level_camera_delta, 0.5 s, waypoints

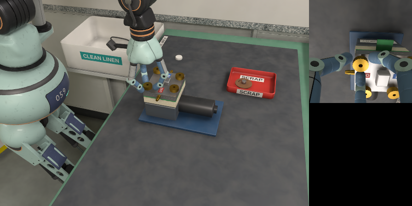R -46 468 620, 0 100 0, 73 0 69, 30, tips 0 -23 146, 20 11 147, -20 12 146. Base. Camera 603, -4 66 75, 100 6 0

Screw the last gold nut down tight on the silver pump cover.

R500499500499372499500t500500500i500500500m500500500 B500500500
